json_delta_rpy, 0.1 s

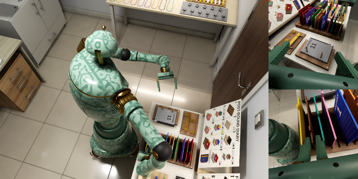R 87 -435 109, 56 49 -67, 66 -75 -1, 13. L 433 -167 200, -38 -81 -45, -85 49 -18, 110. Base. Camera -187 -711 1521, 27 44 -86, 84 -55 -2

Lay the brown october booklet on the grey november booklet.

{"right": {"position": {"x": 1.0, "y": 0.7, "z": -1.0}}}
